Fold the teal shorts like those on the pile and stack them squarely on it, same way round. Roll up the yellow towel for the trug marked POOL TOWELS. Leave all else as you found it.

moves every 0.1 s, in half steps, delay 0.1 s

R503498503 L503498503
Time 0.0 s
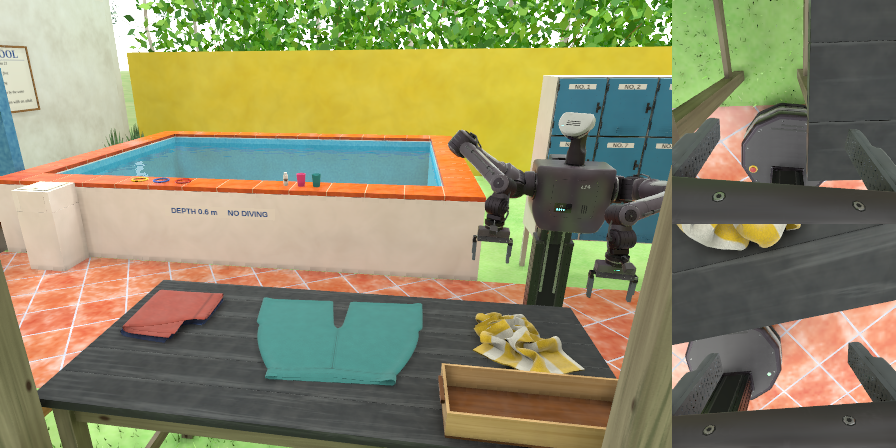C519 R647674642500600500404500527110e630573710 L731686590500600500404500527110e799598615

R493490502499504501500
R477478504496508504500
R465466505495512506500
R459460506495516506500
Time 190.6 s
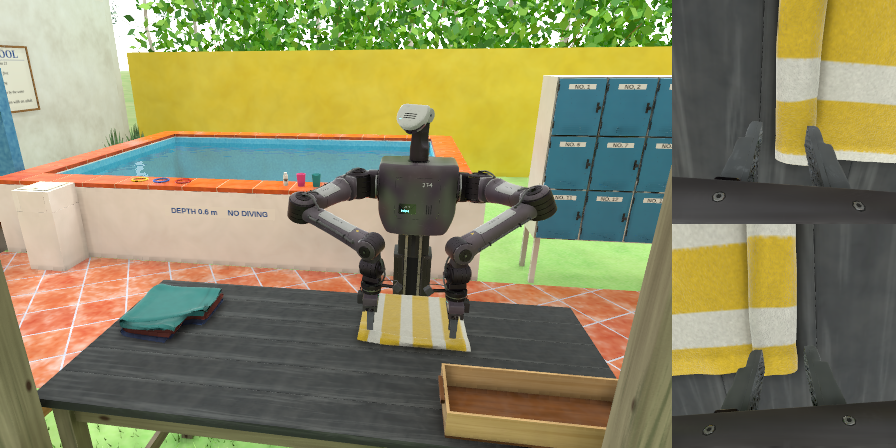C519 R530705582500600501485501401034e472611621 L595705569500600500516500599037e658598588

B460502501
B471502501
B487501500
hold
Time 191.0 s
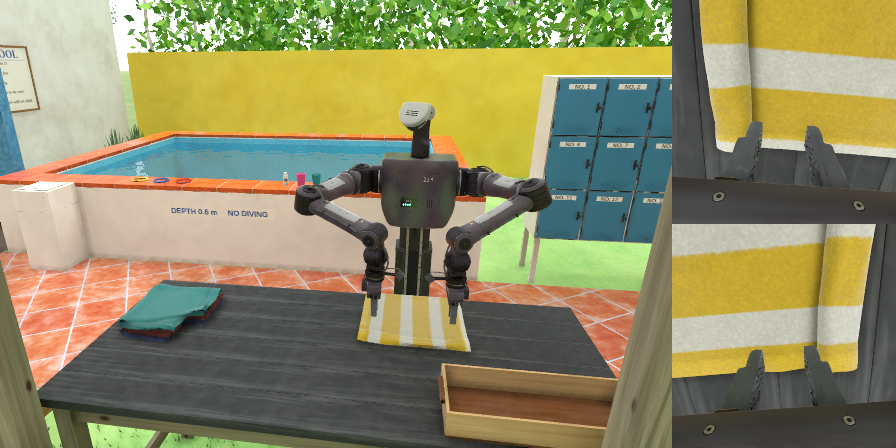C519 R534703601500600499485499401034e476611637 L600703588500600499515501599037e662598604

hold
hold
hold
hold
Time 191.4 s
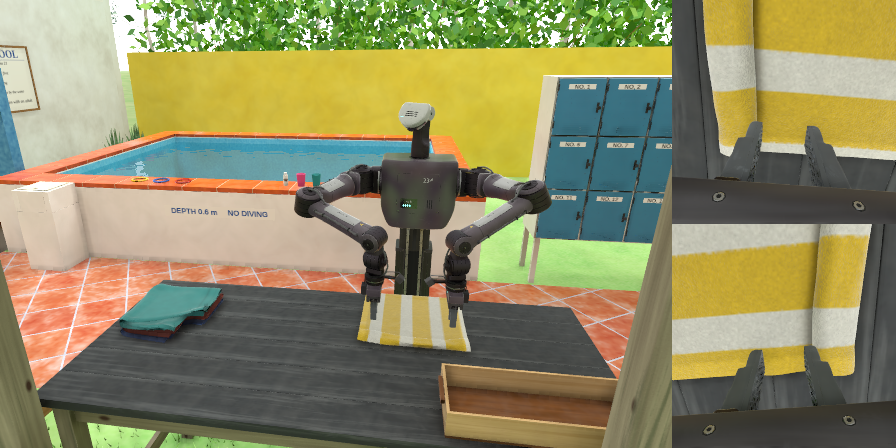C519 R533706597500600501485501401034e476611637 L599706585500600500515500599037e661598604

hold
R500500500
hold
hold
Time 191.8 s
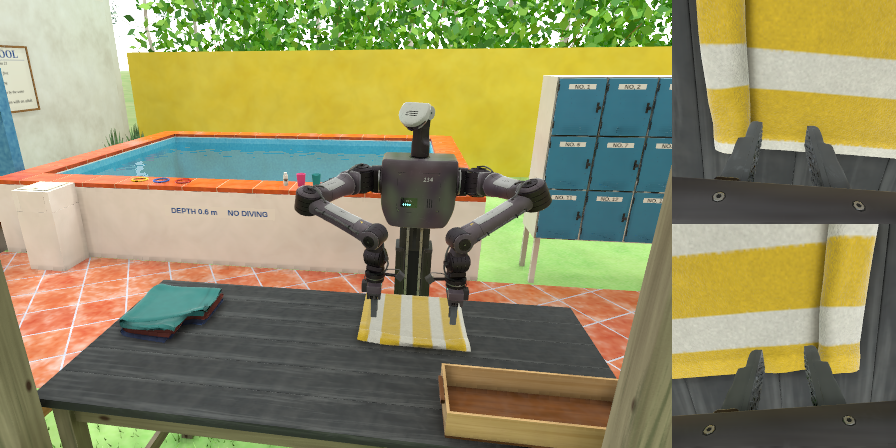C519 R534704599500600500485500401034e476611637 L600704587500600499515501599037e661598604

R500498489503500500497e510488490 L498498490503500500496
R498498476506500500500e522480479 L497498480506500500500
R496500466507500498500e526484478 L496500475507500498500
R497504465507500498500e532486472 L496504472508500497500
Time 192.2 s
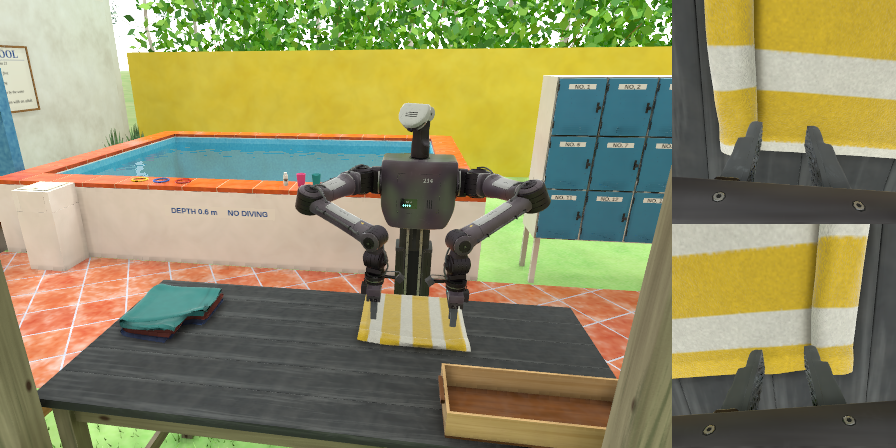C519 R533705596500600502485502401034e478609635 L599705584500600502515498599037e660598603

R497506468510500498500e536486473 L496506472510500498500
R497504468510500498500e536496473 L495504473510500498500
R498502470508500500500e536504476 L496504475508500500500
R496506475508500500500e536508479 L496508477510500498500
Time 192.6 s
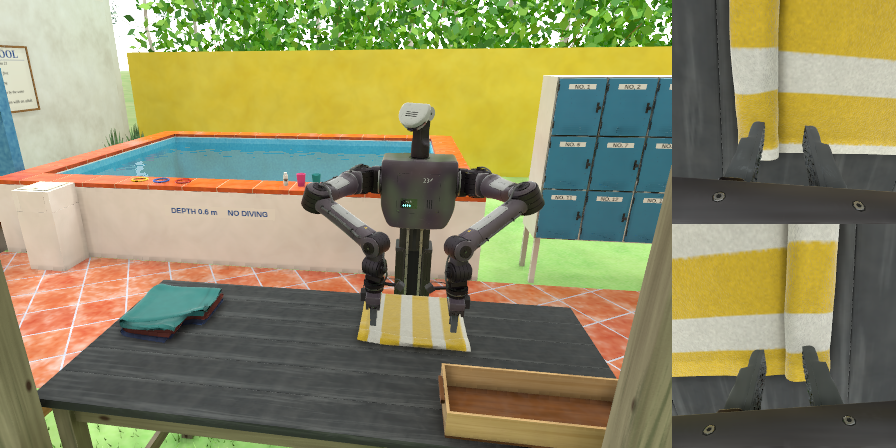C519 R533706588502600510485510402031e485606630 L598706577502600509515491598033e654599602

R498508476510500498500e540508477 L496508477510500498500
R498512479511500497500e546504472 L497512480510500498500
R499516480513500498500e556504473 L498516482511500497500
R499522483511500500500e559512475 L498522484513500498500
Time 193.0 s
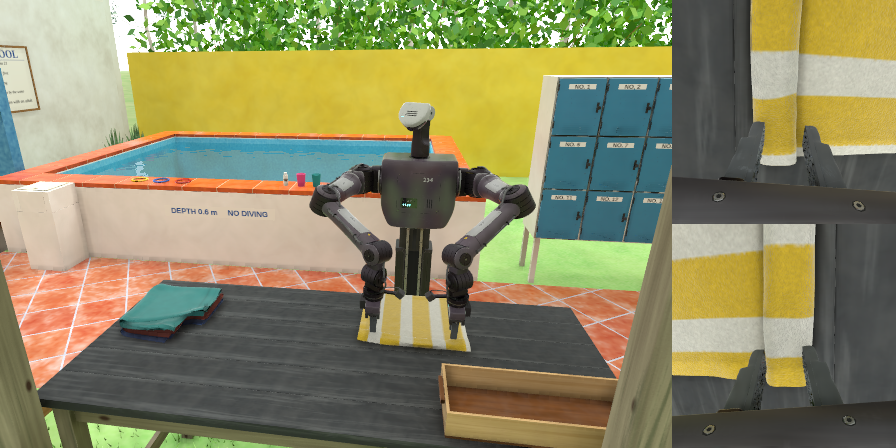C519 R532708582503598518485518403031e493607625 L597708572503598517515482597033e646602600

R501526487508500500500 L498526487511500500500
R500528492507500498500 L500526492506500500500
R500528500 L500528500
R502526504 L500526503500500500500
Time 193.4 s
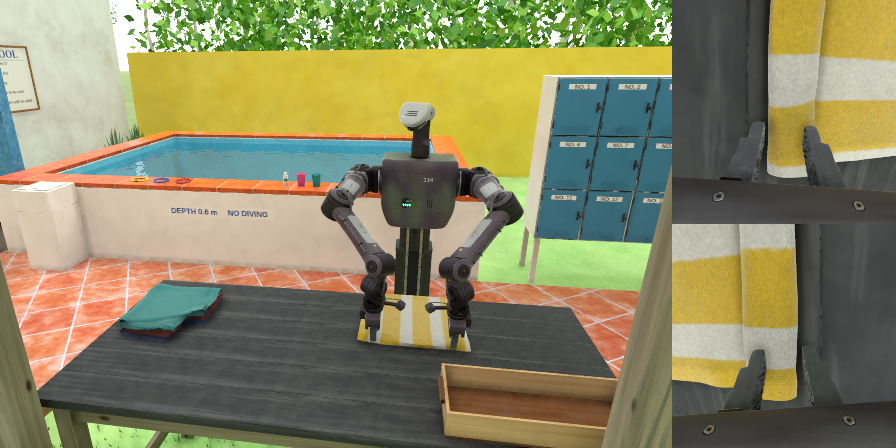C519 R532714578504597525486526404031e503611621 L597714568504597525515474596033e637607600

R502524504 L500524503
R501522501 L502522504
R501512501 L503512503
R502506504500500500496 L502508504500500500496
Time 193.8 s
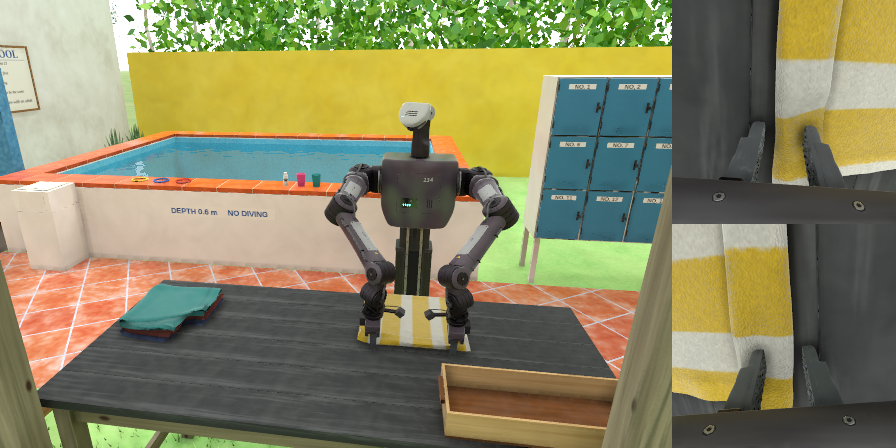C519 R532719578504597526486526405031e505614621 L596719568504597525515474595033e635611600

L502508504501500499500
R502508504503500500500 L502508504504500498500
R502508507504500498500 L502506507504500498496
R502508510504500498500 L502508510503500500500
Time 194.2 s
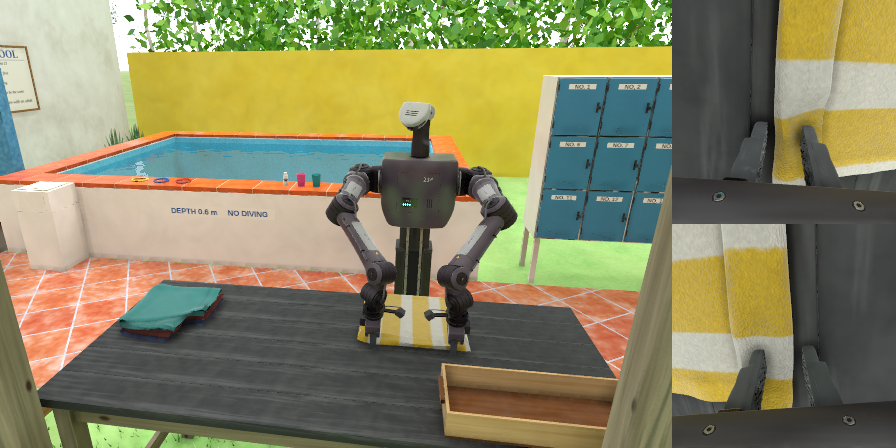C519 R532719578504597526485526405031e506615621 L596719568504596526515474595029e633612600

R502506513506500500496 L503506511503500500496
R502506516 L503506514504500498500
R502506516504500498496 L503504514506500500496
R502504518507500498500 L503504514506500500500
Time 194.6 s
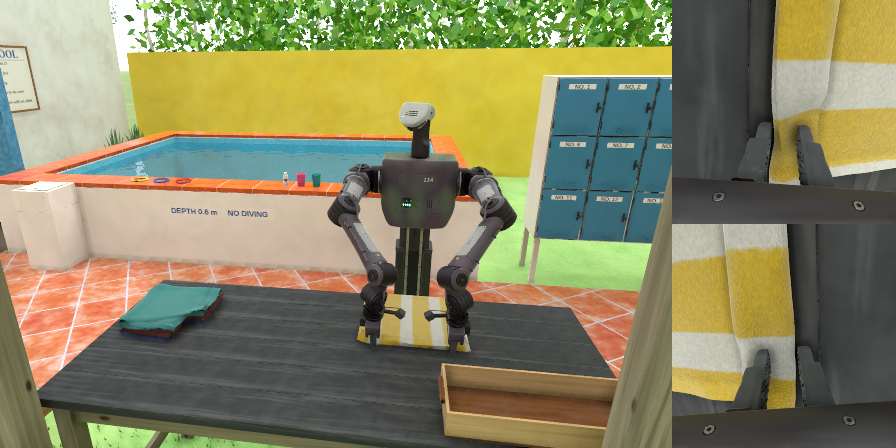C519 R532719578504596528485528405024e507615620 L597719568504596528515472595022e633612600

R503502520506500500496 L505504515504500498496
R503502520 L505502518501500499500
R502502516500500500496 L503502514500500500496
R500500511 L503502508
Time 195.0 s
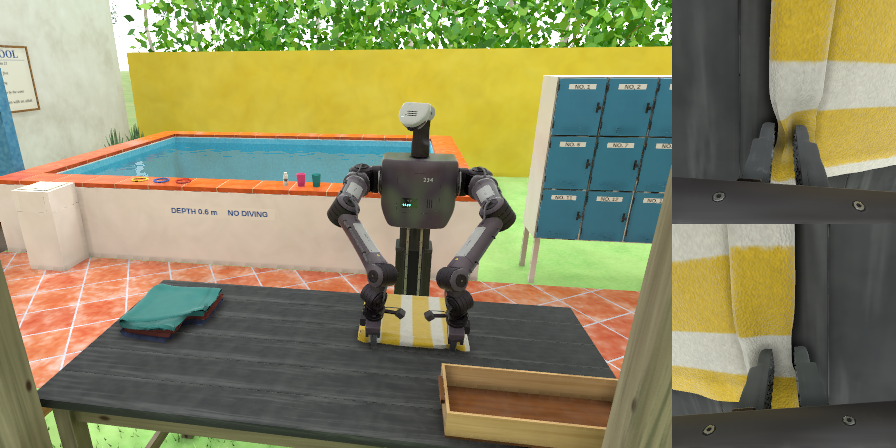C519 R533719580505595530486531406017e507615620 L597719570505595530515469594016e633612600

R497494506494500500496 L503496508494500500497
R497488506487500502500 L504490507487500502500
R499482507483500503497 L504484507484500502497
R500478508483500503500 L502480507482500502500
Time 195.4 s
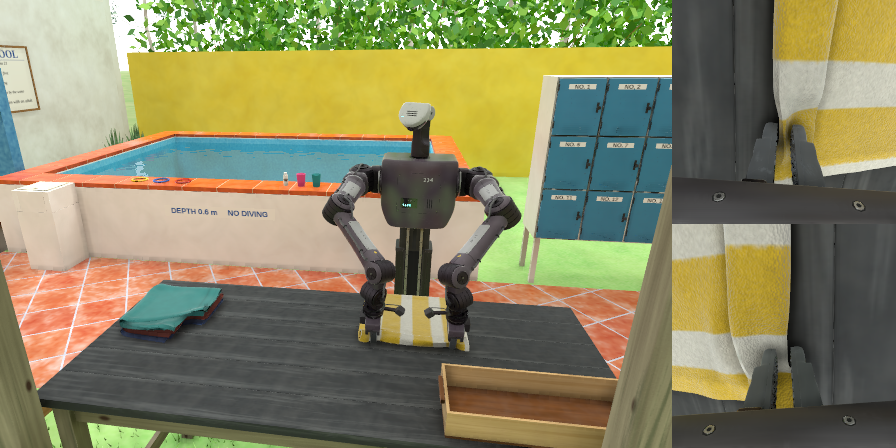C519 R533718581504597526485526405011e502613622 L597718571504596526515474595011e638610600

R502478504482500502497 L502480507480500503497
R502482504482500502500 L502480504480500503500
R502484504482500502500 L502484504482500502500
R500488506486500503500 L500490503486500503500
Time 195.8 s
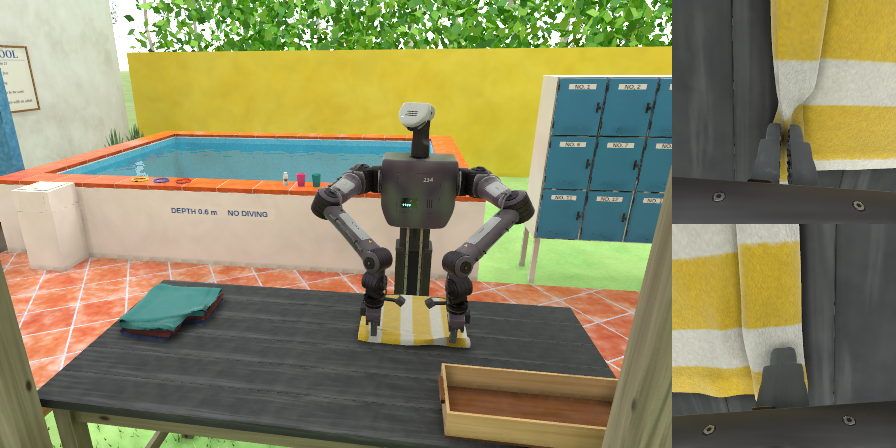C519 R533714582502599512485512402000e492609626 L597714572502599512515488598006e648605600

R500496503493500502500 L500496503493500502500
hold
hold
hold
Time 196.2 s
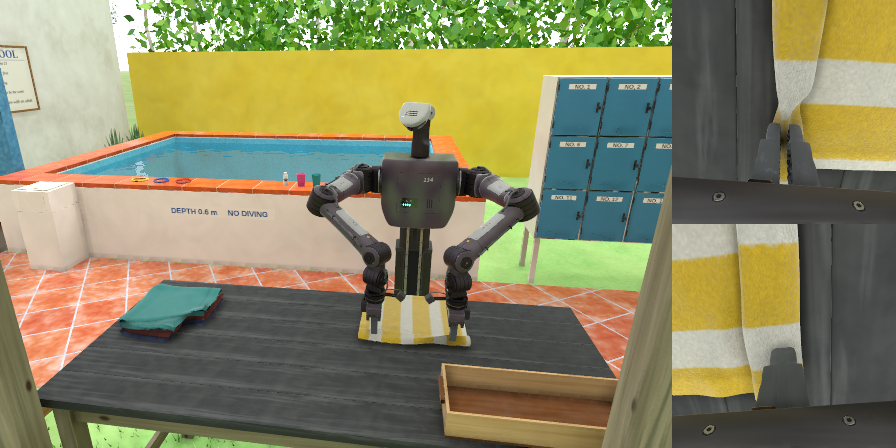C519 R533713582501600505485506401000e489608627 L597713572501600506515494599006e651604601

R500498503
R502498504500500500510
R502496507504500498500
R502494507510502498520
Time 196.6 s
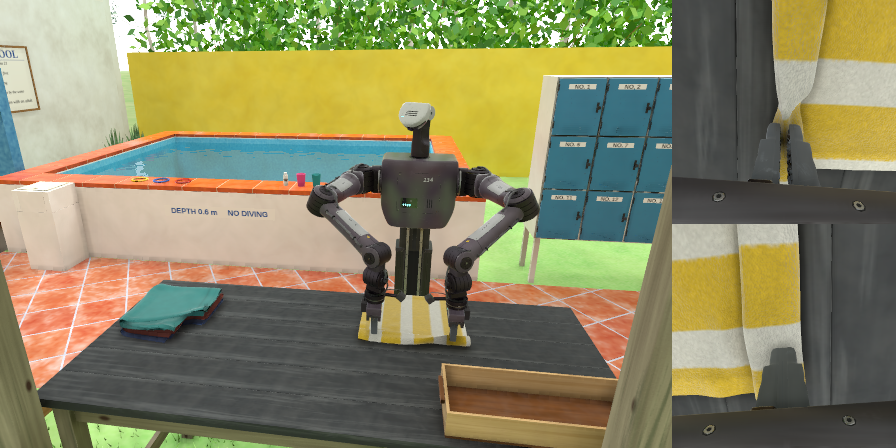C519 R533713582501600506485506401000e489608627 L597713572501600506515494599006e651604601

R502496504511500500500
R501498501510500498526
R501500499510500498500
R500502497507500498506
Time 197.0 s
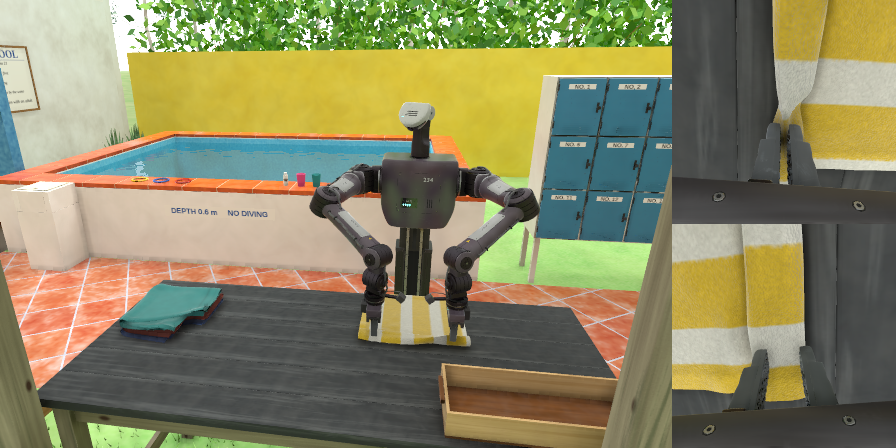C519 R533712583503599514485514402027e492609626 L597713572501600506515494599006e651604601

R500504500506500500500
R499504501507500498506
R500502500507500498500
R500504500506500500500
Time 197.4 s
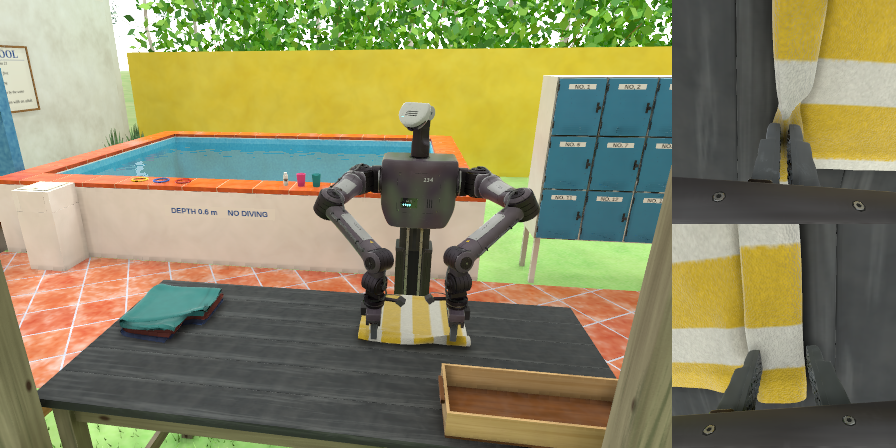C519 R533713582504598520485520403038e495610624 L597713572501600506515494599006e651604601

R499510499
R500516497
R500518500500500500500
R500518503
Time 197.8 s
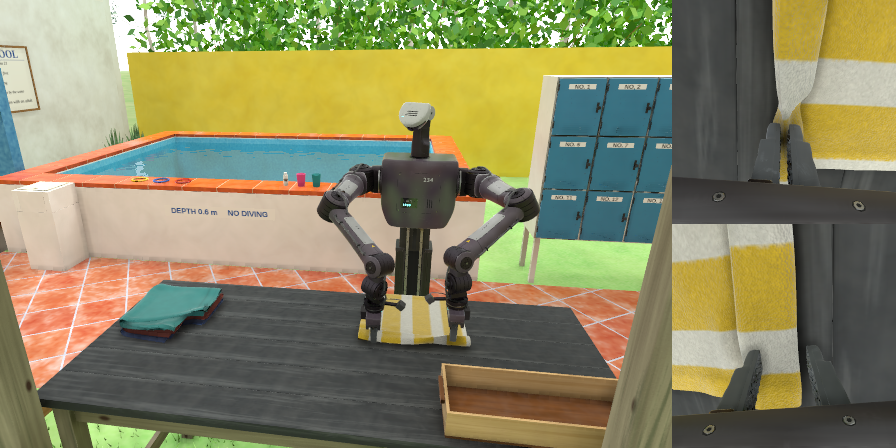C519 R533716581504598522485522404038e498612623 L597713572501600506515494599006e651604601

R500518503
R500516503500500500500
R500510503
R500508503500500500496
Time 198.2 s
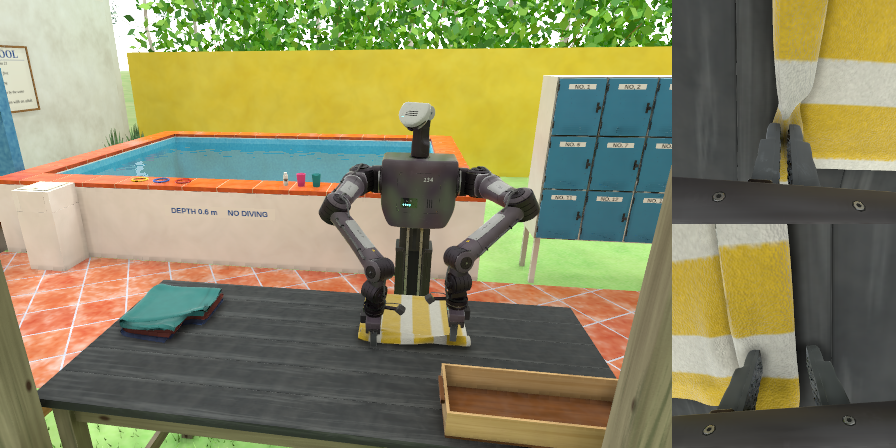C519 R533719581504597522485522404038e500614623 L598713572501600506515494599006e651604601

R500508503503500500500
R500508506504500498500
R502508507504500498500
R500508511506500500496
